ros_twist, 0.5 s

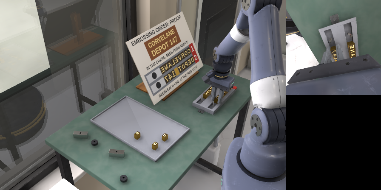R 246 -354 36, 0 0 -100, 93 -36 0, 19. Base. Camera 212 780 874, 25 -76 -60, -95 -30 -2

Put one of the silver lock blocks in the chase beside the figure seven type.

twist: {linear: {x: -0.001, y: -0.002, z: -0.003}, angular: {x: 0.00, y: 0.00, z: 0.00}}
gripper: {position: 0.034}
cmd_vel: {linear: {x: 0.000, y: 0.000}, angular: {z: 0.000}}
